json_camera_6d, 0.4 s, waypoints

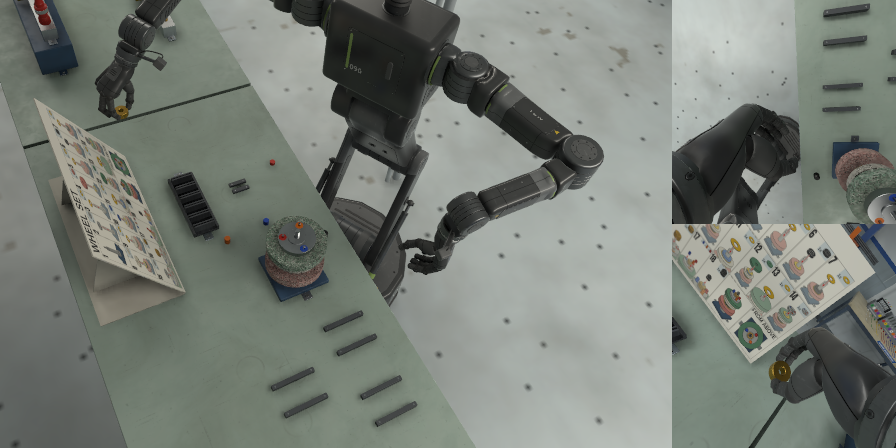R -581 -307 1702, -12 55 83, -63 60 -49, 28, tips 16 24 124, 24 66 126, 6 68 125, -10 43 56, -22 42 51. L 172 75 1487, -75 6 66, -48 -74 -48, 40, tips 15 -19 124, 21 -74 125, 4 -75 125, -12 -75 122, -28 -77 109. Base. Camera 2294, 11 -56 -82
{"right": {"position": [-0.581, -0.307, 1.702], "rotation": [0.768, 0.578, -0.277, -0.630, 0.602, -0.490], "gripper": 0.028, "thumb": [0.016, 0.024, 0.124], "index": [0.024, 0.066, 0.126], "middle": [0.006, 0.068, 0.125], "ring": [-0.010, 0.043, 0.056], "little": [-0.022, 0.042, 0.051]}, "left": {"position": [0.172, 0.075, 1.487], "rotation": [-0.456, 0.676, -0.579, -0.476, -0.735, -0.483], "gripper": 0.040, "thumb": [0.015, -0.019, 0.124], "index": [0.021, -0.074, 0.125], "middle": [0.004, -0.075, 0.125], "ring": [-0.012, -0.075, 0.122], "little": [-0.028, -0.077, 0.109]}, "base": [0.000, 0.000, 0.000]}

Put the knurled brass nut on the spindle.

{"right": {"position": [-0.490, -0.311, 1.668], "rotation": [0.925, 0.362, -0.117, -0.364, 0.751, -0.551], "gripper": 0.014, "thumb": [0.017, 0.044, 0.119], "index": [0.022, 0.053, 0.122], "middle": [0.006, 0.060, 0.122], "ring": [-0.010, 0.043, 0.056], "little": [-0.021, 0.042, 0.051]}, "left": {"position": [0.172, 0.075, 1.487], "rotation": [-0.463, 0.673, -0.577, -0.473, -0.738, -0.481], "gripper": 0.040, "thumb": [0.015, -0.019, 0.124], "index": [0.021, -0.074, 0.125], "middle": [0.004, -0.075, 0.125], "ring": [-0.012, -0.074, 0.122], "little": [-0.028, -0.077, 0.109]}, "base": [0.000, 0.000, 0.000]}
